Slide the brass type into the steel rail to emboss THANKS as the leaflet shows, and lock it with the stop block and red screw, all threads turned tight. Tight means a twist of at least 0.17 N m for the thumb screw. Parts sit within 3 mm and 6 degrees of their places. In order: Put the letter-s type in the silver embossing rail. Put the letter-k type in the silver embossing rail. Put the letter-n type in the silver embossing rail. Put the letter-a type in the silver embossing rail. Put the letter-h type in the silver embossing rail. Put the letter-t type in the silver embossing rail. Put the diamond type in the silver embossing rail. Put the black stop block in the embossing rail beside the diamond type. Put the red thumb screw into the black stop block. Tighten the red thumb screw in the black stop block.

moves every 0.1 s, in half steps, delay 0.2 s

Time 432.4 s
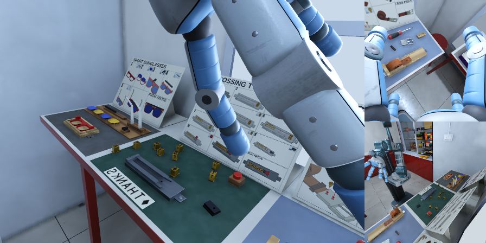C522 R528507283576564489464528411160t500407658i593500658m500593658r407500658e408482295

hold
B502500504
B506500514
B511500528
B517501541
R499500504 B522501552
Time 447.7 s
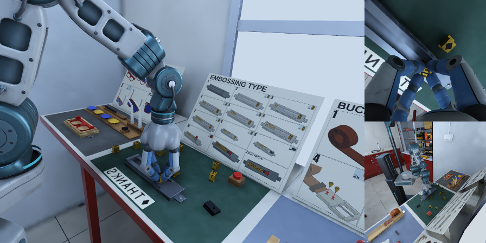C522 R492592374500600500571500430012t500485656i517500658m500516657r483500658e441482348

hold
Ri503500500m500503500r497500500
R500498500t500494501i506500500m500506501r494500500
R500484500t500494501i506500500m500507501
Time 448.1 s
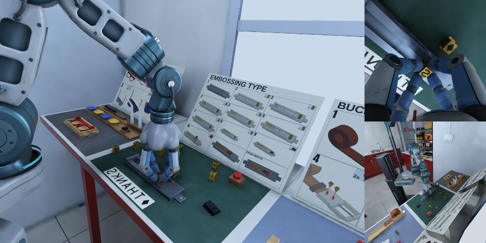C522 R492592374500600500571500430021t500480656i521500658m500520657r479500658e441482348

R501470504t500495501
R495462531500504500500t500497500m500503500r498500500
R490464564500510500500
R485478597500512500500
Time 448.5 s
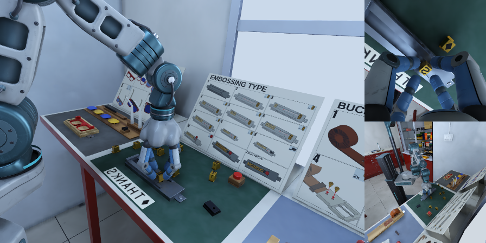C522 R492589374500600500571500430033t500474657i527500658m500526658r474500658e439482347

R481492616500512500500
R481500624500512500500
R479502625502512500500
R481500614502512500500
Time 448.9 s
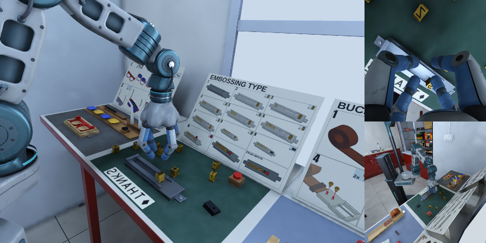C522 R489583396500600499564500423036t500473657i527500658m500527658r473500658e439485358

R483500602502510500500
R487500575502508500500
R493500546
R499500520502502500500
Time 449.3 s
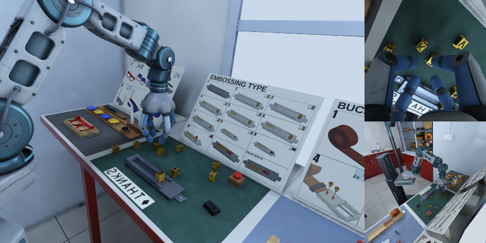C522 R485584419500600499558500418036t500472657i527500658m500527658r473500658e441492370

R501500506
hold
hold
R500510498t500501500i497500499m500497499r503500499
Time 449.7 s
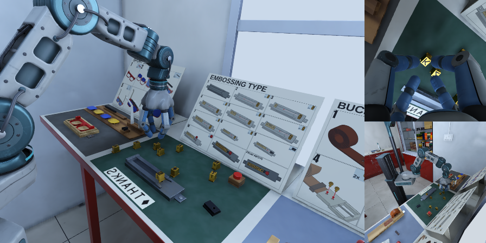C522 R484584423500600500556500417036t500472657i527500658m500527658r473500658e442493371

R502522500t500505499i491500497m500491497r509500497
R502538500t500501500i497500499m500497499r503500499
R502546500t500505498i492500497m500492497r508500497
R500538500t500501500i499500500m500500501r500500501
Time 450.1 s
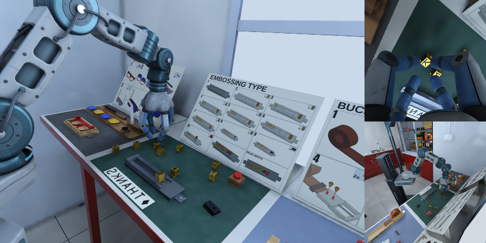C522 R484586423500600500556500417031t500474657i524500657m500524657r476500657e442493371

R500526500t500504498i494500498m500495498r505500498
R500514500t500507501i495500502m500495502r505500502
R500508500t500509501i494500502m500494502r506500502
Ri506500502m500499502r495500502
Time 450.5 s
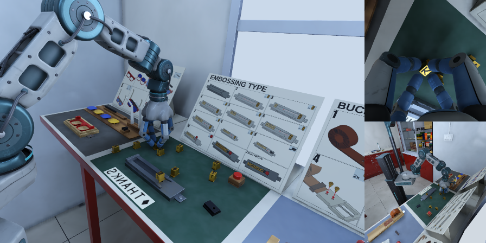C522 R484594423500600500556500417021t500478656i518500655m500519655r481500655e444496374

Rt500498499i497500497m500498498r503500497
Rt500501496i489500493m500491493r511500493
Rt500506495i483500491m500485490r517500491
Rm500487492
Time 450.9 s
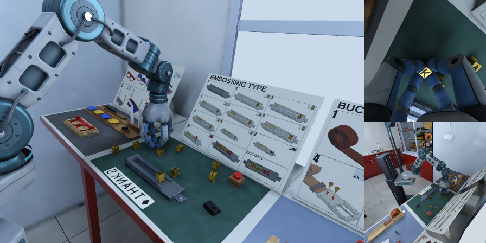C522 R484595423500600500556500417014t500483656i518500656m500516657r482500657e444496374

Rt500505497
R500496500m500488494
R500486500500492500500
R500476500500482500500
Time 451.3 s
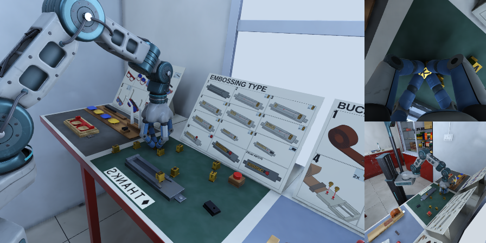C522 R484595423500600500556500417012t500484654i517500656m500515655r483500656e444496374

R500466500500468500500
R502460498500454500500
R502462490500440500500
R507468479500432500500t500504498
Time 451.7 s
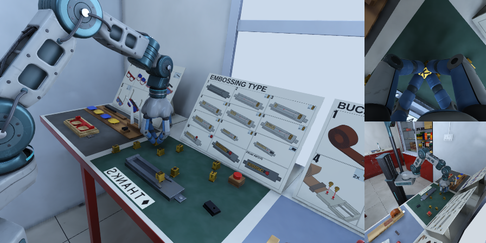C522 R484588423500600500574500432012t500484654i517500656m500515655r483500656e443494372

R512482460500422500500
R515494441498414500500
R518500433498412500500r515500492
R520500432500410500500
